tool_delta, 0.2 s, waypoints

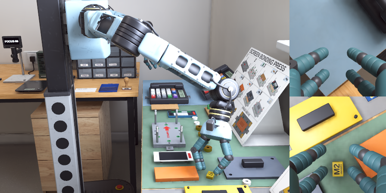R 173 463 724, -22 88 -41, -88 0 47, 31, tips 19 -23 131, 19 24 131, -19 23 131, -19 -23 131. L 51 389 1650, 24 95 -20, -64 0 -77, 25, tips 19 20 131, 19 -21 131, -19 -21 131, -19 20 131. Base. Camera 501, -1 33 95, 100 2 0

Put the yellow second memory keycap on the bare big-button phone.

R499501501t500500500i500500500m500500500r500500500 L500500500500500502500t500500501i500500500m500500499r500500500 B500500500
